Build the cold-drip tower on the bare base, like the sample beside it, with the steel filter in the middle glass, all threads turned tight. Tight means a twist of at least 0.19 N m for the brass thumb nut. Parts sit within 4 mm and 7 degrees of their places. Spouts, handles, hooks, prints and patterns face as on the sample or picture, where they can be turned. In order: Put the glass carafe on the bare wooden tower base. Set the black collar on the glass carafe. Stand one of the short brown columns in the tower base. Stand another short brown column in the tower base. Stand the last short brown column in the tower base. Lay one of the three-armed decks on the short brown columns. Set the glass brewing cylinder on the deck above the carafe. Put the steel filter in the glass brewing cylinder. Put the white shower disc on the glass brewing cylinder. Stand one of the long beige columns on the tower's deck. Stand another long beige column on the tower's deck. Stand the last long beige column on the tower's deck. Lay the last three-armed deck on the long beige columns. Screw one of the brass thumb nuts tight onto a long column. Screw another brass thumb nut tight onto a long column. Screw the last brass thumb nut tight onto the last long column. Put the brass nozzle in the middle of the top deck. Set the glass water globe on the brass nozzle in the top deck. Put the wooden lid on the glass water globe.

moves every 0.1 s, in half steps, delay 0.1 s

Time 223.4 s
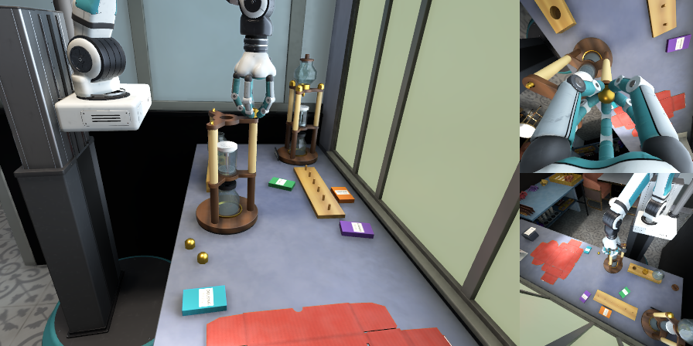C525 R499549451501600500510500401020t500481646i518494646m511515646r490514646l482495646e412438473

R497502500500608500500
R497502500500608500500
R496502498500608500500
R496502498500608500500
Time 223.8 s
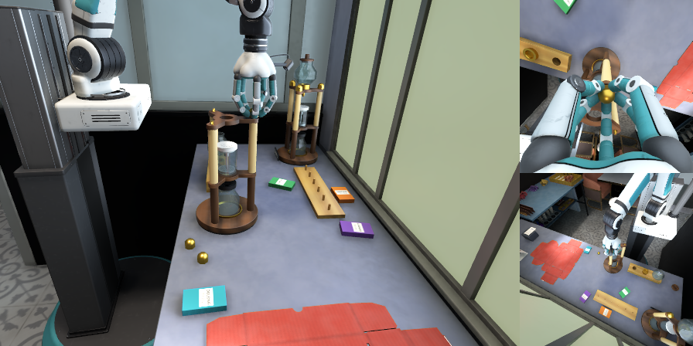C525 R499549451500600500437500422020t500481646i518494646m511515646r490514646l482495646e412438473

R497502500500610500500
R497502500500610500500
R496502498500602500500i482506489m487484488r509483489l518507489
R496502498500564500500
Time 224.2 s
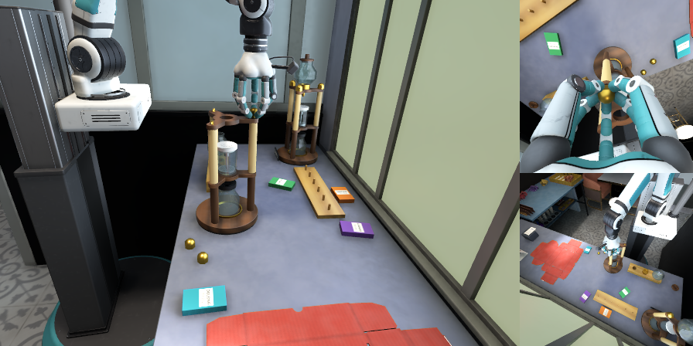C525 R499549451500600500401500490020t500481646i518494646m511515646r490514646l482494646e412438474

R496502498500524500500
hold
hold
R499498499
